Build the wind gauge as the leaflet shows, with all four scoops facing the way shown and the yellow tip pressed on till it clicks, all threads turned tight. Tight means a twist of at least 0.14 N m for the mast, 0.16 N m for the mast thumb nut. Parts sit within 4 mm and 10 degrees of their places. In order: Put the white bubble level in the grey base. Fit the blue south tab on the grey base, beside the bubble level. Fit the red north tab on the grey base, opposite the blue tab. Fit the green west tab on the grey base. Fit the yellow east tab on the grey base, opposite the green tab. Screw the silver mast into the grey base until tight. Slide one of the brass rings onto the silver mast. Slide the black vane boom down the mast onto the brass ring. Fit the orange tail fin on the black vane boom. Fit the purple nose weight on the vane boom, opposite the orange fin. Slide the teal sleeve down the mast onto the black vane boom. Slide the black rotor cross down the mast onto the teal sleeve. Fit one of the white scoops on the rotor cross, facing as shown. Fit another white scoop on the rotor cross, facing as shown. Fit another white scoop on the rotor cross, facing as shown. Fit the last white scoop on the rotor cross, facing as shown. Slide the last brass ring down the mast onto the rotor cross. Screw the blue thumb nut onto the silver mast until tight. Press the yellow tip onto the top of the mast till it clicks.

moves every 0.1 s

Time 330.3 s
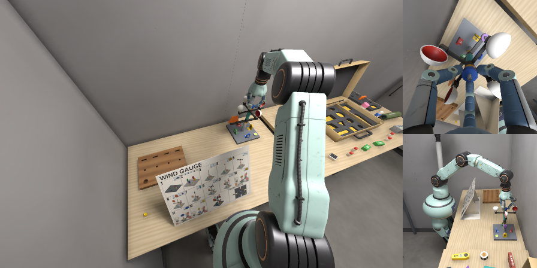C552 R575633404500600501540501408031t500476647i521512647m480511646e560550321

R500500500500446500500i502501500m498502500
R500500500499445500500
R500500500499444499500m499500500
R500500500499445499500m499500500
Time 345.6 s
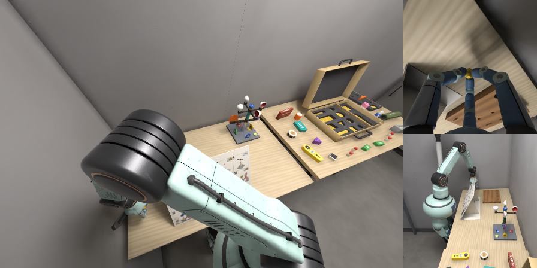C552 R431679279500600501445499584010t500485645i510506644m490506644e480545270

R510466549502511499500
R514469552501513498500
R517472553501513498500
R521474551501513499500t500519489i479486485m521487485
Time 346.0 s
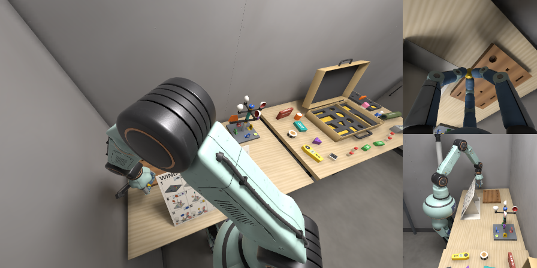C552 R437665301502600503461498592010t500485645i510506644m490506644e491538278

R526475550501514499500
R530475548501514499500
R533475546500514499500
R537475542500515499500
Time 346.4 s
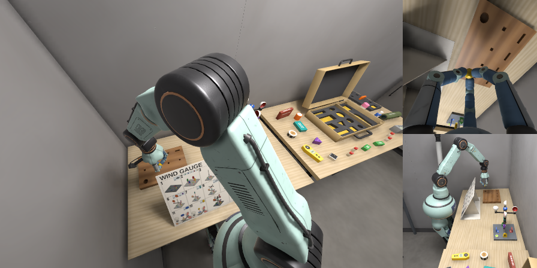C552 R450653322503600502482498598010t500485645i510506644m490506644e502533285

R542476540500515499500
R545476537500515499500
R546477534500515499500
R547478532500515499500
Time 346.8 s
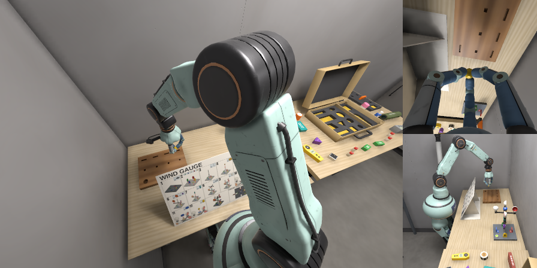C552 R469643338504600501505499600010t500485645i510506644m490506644e515528288

R548478532500515500500
R549478530500515500500
R550478529500516500500
R551479529500516500500
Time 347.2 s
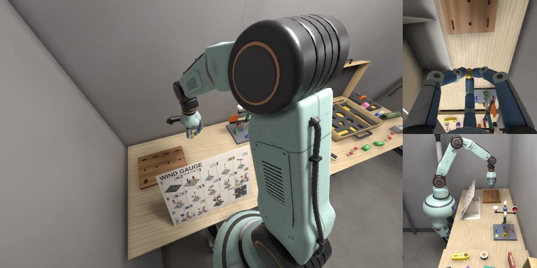C552 R491633352503600499528500596010t500485645i510506644m490506644e526524289

R551479529500516500500
R552480529500515500500
R551482529500515500500
R552482530501515500500
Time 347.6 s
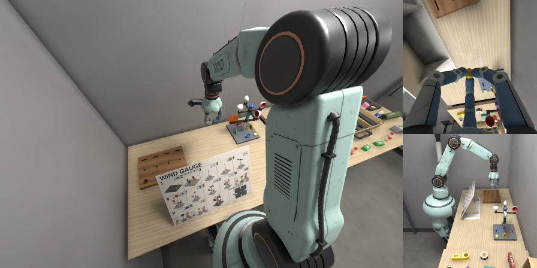C552 R514624365501600498550501587010t500485645i510506644m490506644e535523291

R552482531501514500500
R551483532501514500500
R550485532501513500500
R551486532501512500500
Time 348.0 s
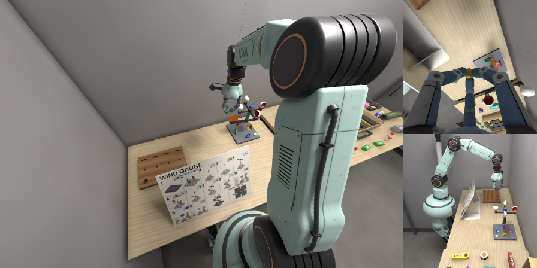C552 R536617379500600499567501574010t500485645i510506644m490506644e543526297

R551488533501511500500
R550490534501510500500
R550493535501510499500
R549499533501509499500
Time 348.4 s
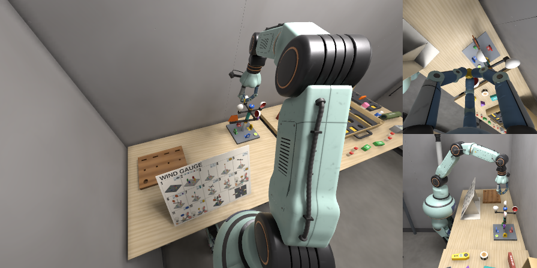C552 R556612392499600500577501564010t500485645i510506644m490506644e552535308

R545505531501507499500
R534514523500505499500
R522521515500503499500
R510520508501502500500
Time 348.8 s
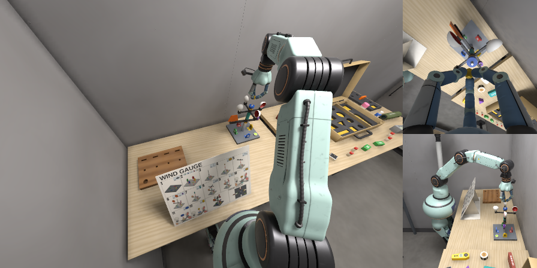C552 R574617404500600500583500556010t500485645i510506644m490506644e559547319

R503515502
R500509500
hold
R500500500
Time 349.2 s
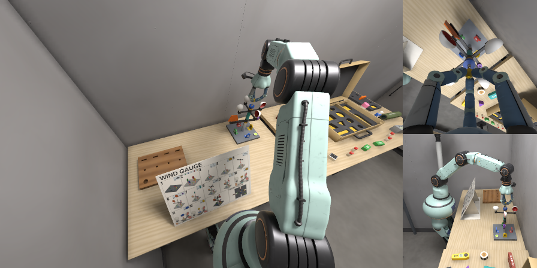C552 R575621405499600501583500555010t500485645i510506644m490506644e560548320

hold
hold
hold
R500503500498500501500
R501506500497500501500
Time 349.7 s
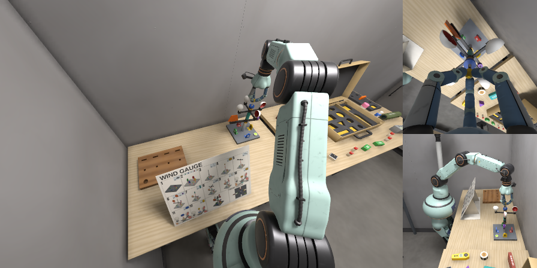C552 R575622405499600500583501555010t500485645i510506644m490506644e560549320

R502509500498500501500
R501510499
R500507500
R499504500
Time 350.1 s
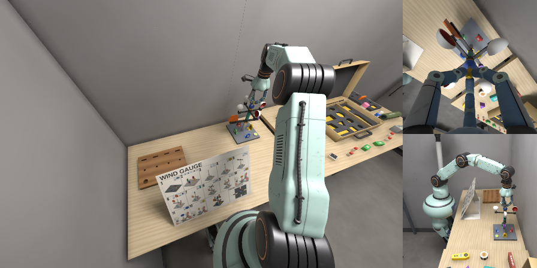C552 R575626405498600498583503555010t500485645i510506644m490506644e561551321

R500504500
R500504500
R500505500
R500506500
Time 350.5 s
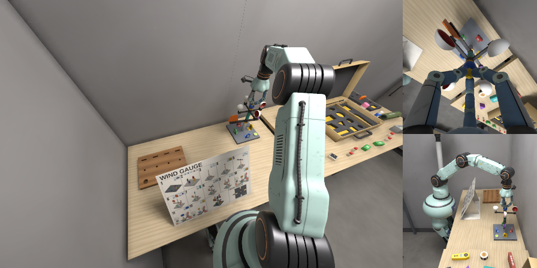C552 R575627405498600498583502555009t500485645i510506644m490506644e561551322

R500507500
R500509500
R500511500
R500512500
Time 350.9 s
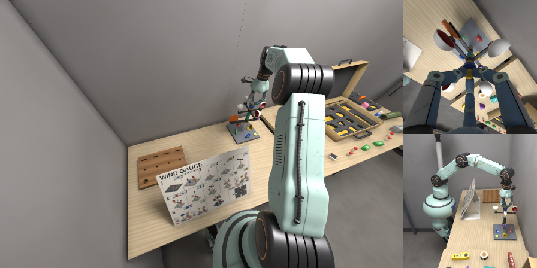C552 R575628405498600499583502555009t500486645i510506644m490506644e561551322

Rt500518490i478487484m522487484
hold
hold
R500511500
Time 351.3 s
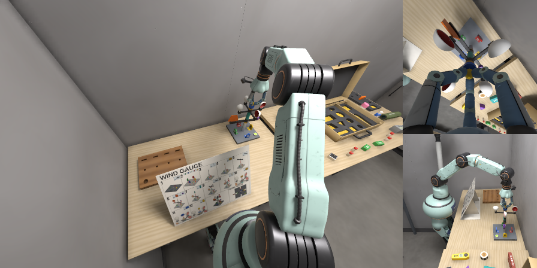C552 R575628405498600499583502555009t500486645i510506644m490506644e561551322

R500513500
R500513500
R500514500
hold
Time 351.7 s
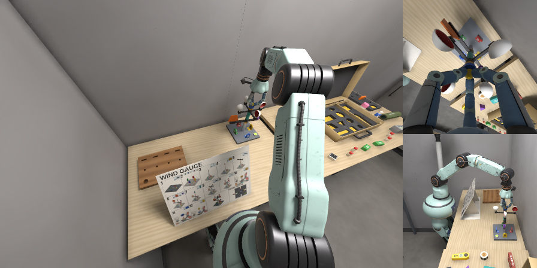C552 R575629405498600499583502555009t500486645i510506644m490506644e561552322

hold
R500506500t500509496i488493494m512493494
R500502500t500499500i499500500m501500500
R500502500t500498500i501501500m498501500
Rt500496500i503502500m497502500
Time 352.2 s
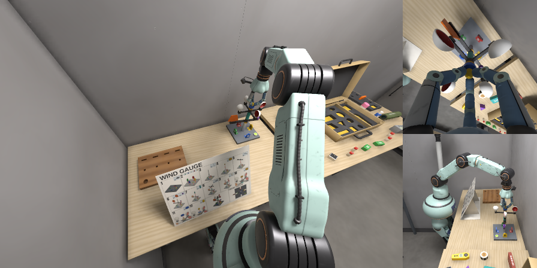C552 R575629405498600498583502555013t500484645i511507644m489507645e561552322

R500502500t500489500i510506500m490506500
R500499500t500475501i525514501m476514501
R500490500t500468501i532518502m469518502
R500480500500499500500t500471501i529516502m471516502
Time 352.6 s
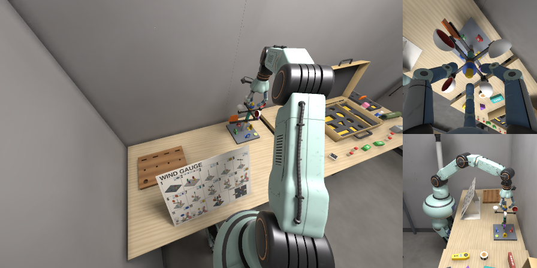C552 R575627405498600498583503555060t500460646i532519646m468518646e561551322

R499472499500493500500m482510500
R498468497500485500500
R493469490501474500500
R487473484501464500500
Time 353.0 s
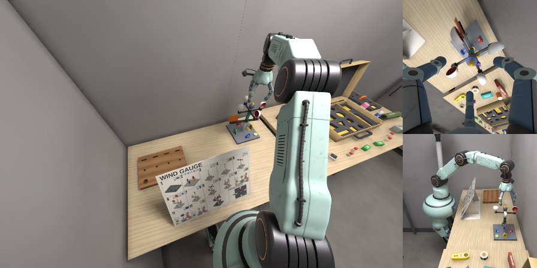C552 R574616403498600498573502568098t500443647i549529647m451528646e559546318

R483478480501458500500m499501500
R482482479500456500500
R482483478500457500500
R483485478500460500500
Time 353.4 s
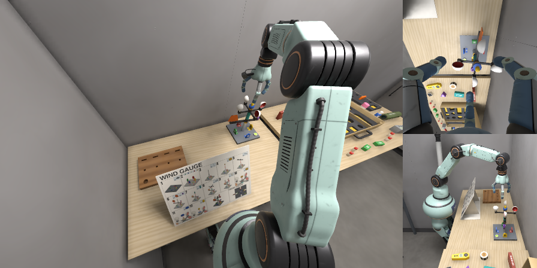C552 R566606393500600500511500599099t500443647i550529647m450529646e555535308

R484486480500466500500
R486488483500472500500
R489491488500480500500
R492493491500488500500
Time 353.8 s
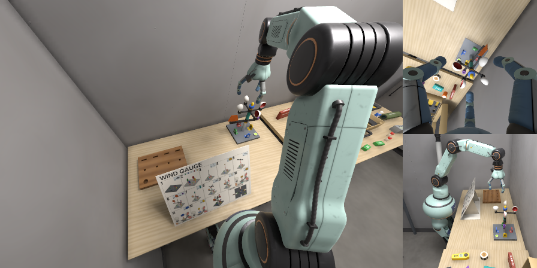C552 R560600386500600501468499595099t500443647i550529647m450529646e552528300

R496496495500494500500
hold
R501501500499500500500
hold
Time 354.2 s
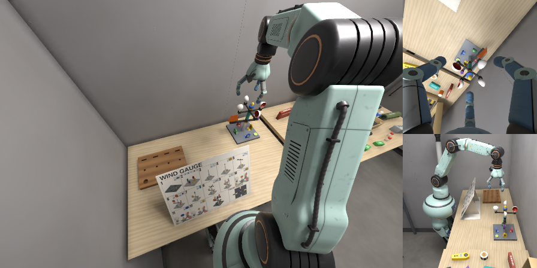C552 R559599385500600501463500593099t500443647i550529647m450529646e551527299

hold
R500500500
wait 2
R498497510500497500500t500512500i491494500m511494500
R497495520500494500500i490494500
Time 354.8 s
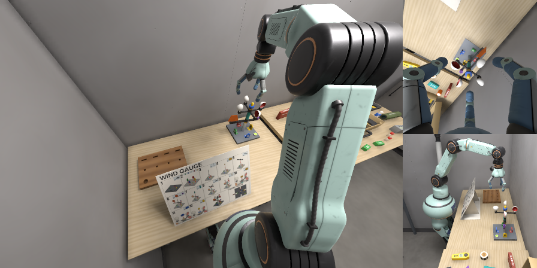C552 R559599386500600500462500592095t500445647i548528647m452528646e551528301

R496502529500490500500i490494500m511494500
R495514532500487500500t500509500i490494500m510494500
R496530528500485500500t500504499i494497499m506496499
R497541521501484500500t500517496i479488494m521488494
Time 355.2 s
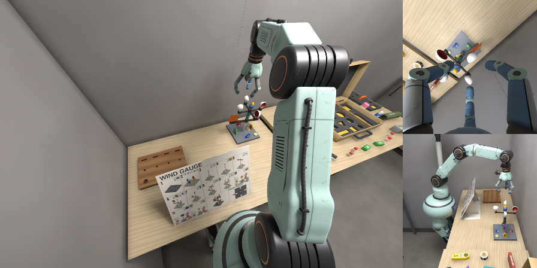C552 R557607400500600500443500582064t500459646i535520646m466520646e552539312

R498542511501486500500t500505499i494497499m505497499
R499537504500490500500t500517496i480489493m519489494
R500527500500494500500t500495502i507504503m492504503
R501518500i509505503m491505503
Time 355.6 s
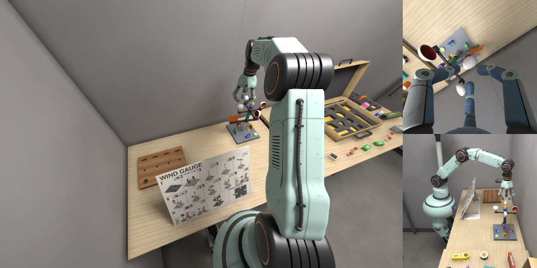C552 R557621402500600500432500574043t500468645i524514645m476514644e551544317

R501509500
hold
hold
hold
hold
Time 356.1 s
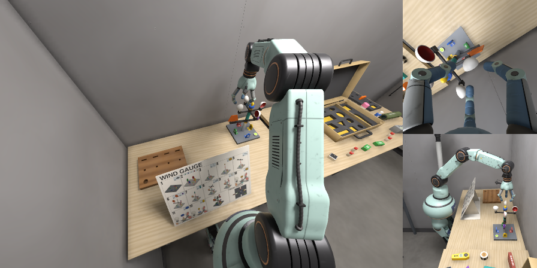C552 R557623402500600500432500574060t500462647i532519647m467519647e551544317

R500507500
R500514500
R500518500
R500517500
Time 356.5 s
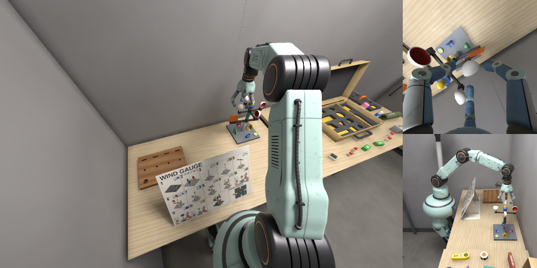C552 R557629402500600500433500574060t500462647i533519647m467519647e551545318

R500515499
R500511499
R501505500
R502501501
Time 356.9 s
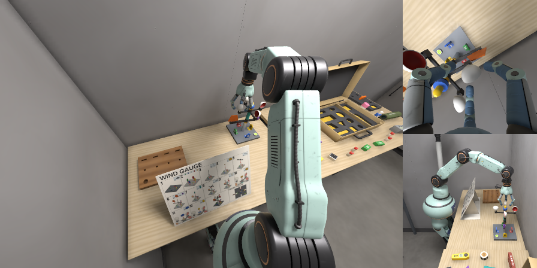C552 R557633402500600500433500574060t500462647i533519647m467519647e552546319

R503500501
R503500501
hold
R502500500
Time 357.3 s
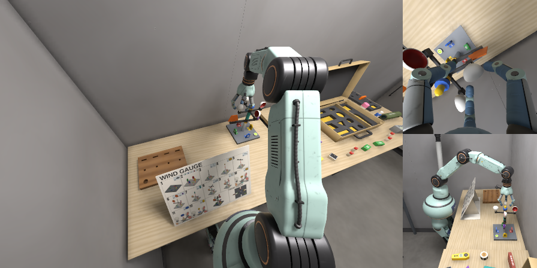C552 R558633402500600500433500574060t500462647i533519647m467519647e552547319

R503500500
hold
R501500501
hold
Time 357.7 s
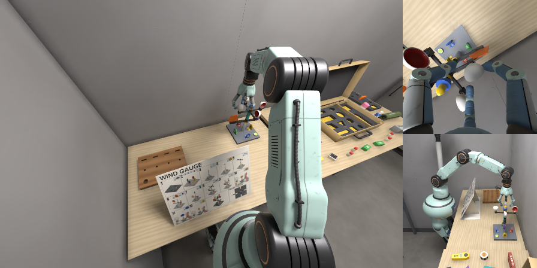C552 R559633402500600500433500574060t500462647i533519647m467519647e552547319

hold
hold
hold
R498492499
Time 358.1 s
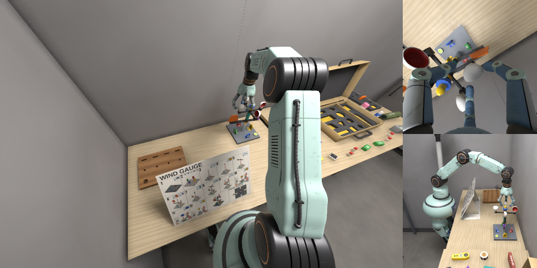C552 R559632402500600500433500574060t500462647i533519647m467519647e552547319

R497483499
R497478499
R499477500
R500480500
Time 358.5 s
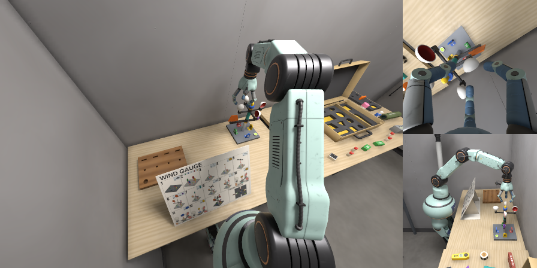C552 R558624402500600500433500574060t500462647i533519647m467519647e552544317

R500486500
R500493500
hold
hold
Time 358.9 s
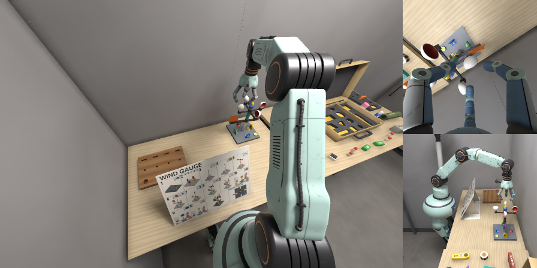C552 R558620402500600500433500574060t500462647i533519647m467519647e552544317

hold
hold
hold
hold
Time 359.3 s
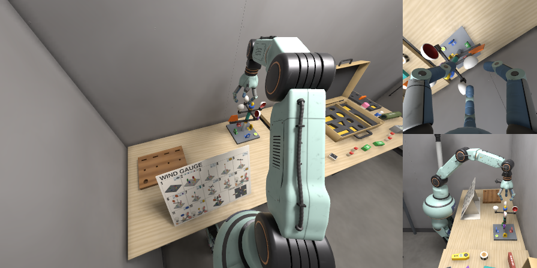C552 R558620402500600500433500574060t500462647i533519647m467519647e552544317

R511499499500501501500t500505500i496497500m504498500
R524499496500503502500i495497500
R538499491500506507500t500505500m504498500
R546500487500509512500t500505500i495497500m504498500
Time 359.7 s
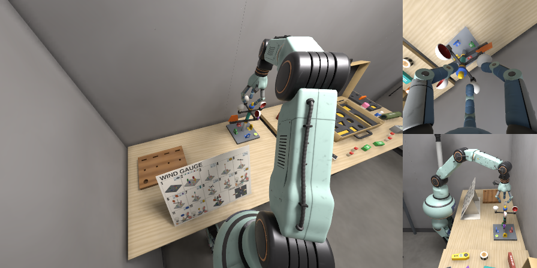C552 R568620400495600500436497577051t500467647i528516647m471517646e558543316

R539501488501511519500t500505500i495497500m504498500
R526501490503512524500t500505500i495497500m504498500
R516500493506513525500t500505500i495497500m504497500
R510499495508514524500t500505500i495497500m504497500
